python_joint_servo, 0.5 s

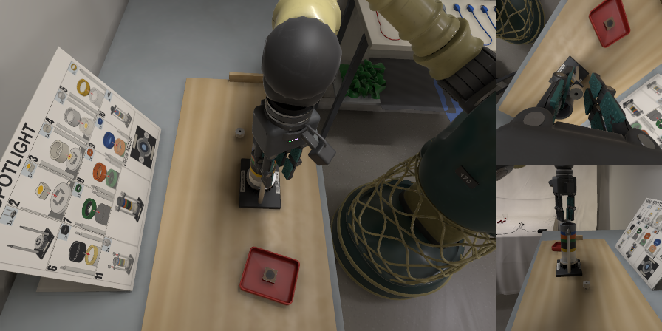R joints 128 36 71 96 -60 -92 -36, 724 -128 214, 0 1 -100, 100 1 0, 30. Torso joints 414. Camera 895 86 655, -25 -46 -85, -91 41 5
arm.servo_j([2.237, 0.636, 1.245, 1.670, -1.041, -1.610, -0.622])
arm.gripper.move(0.030)
torso.move(0.414)

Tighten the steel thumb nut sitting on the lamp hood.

arm.servo_j([2.199, 0.661, 1.311, 1.695, -1.068, -1.644, -1.088])
arm.gripper.move(0.016)
